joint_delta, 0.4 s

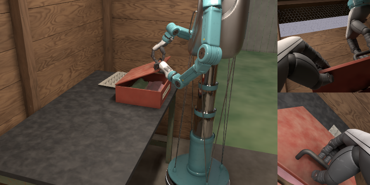R joints 11 5 -52 106 -12 -91 51, 334 -8 1073, -14 0 -99, 99 -1 -14, 26, tips 15 26 124, 21 66 125, 5 67 125. L joints -10 34 -50 81 34 53 8, 309 126 1058, 64 -65 -42, -54 0 -84, 3, tips 14 -35 124, 21 -52 126, 3 -54 126. Torso joints 610. Base. Camera -65 1771 1618, 27 -88 -39, -96 -29 1

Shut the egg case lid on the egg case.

R499501500502500500500488t500504500i500492500m500492500 L499500500505501495498497t507479492i499511496m500504498
